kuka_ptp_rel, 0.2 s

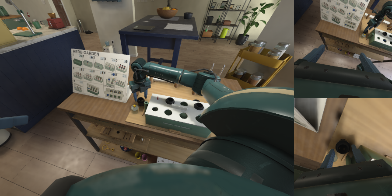R joints 61 46 -63 84 -110 93 43, 517 -296 72, 0 1 -100, -19 -98 0, 54. L joints 119 68 -102 131 -87 52 -158, 429 149 319, 50 -51 -70, -71 -71 1, 110. Torso joints 380. Base. Head -35 44. Camera 97 -47 532, 59 -42 -69, -58 -82 0

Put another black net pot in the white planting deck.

R: PTP_REL {A1 -0.59, A2 -0.15, A3 -0.24, A4 -0.40, A5 -0.34, A6 -0.82, A7 -0.15}
R: GRIP(31.7)
